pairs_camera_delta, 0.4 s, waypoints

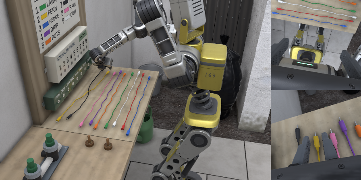R -170 -140 1853, 21 25 94, 95 16 -26, 26. L 26 -335 1405, 0 85 53, 27 -51 82, 110. Base. Camera 909, 0 -85 -53

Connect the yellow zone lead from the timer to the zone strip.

R: position x=-3 y=+7 z=+5 rotation rx=+0.1 ry=+0.2 rz=+0.2 | L: position x=+0 y=+0 z=+0 | base forward=+0 left=+0 turn_left=+0.0
